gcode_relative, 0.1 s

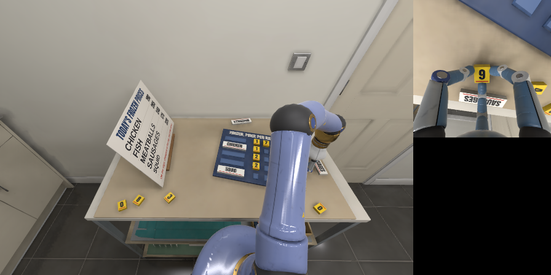R 487 -295 31, 0 0 -100, 96 -28 0, 30, tips 0 -24 146, 20 12 146, -19 11 145. Base. Camera 22 152 682, 70 1 -71, 1 -100 0

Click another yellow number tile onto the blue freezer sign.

G91 G1 X2.1 Y3.9 Z10.4 A0.0 B0.0 C-4.5 S15.5
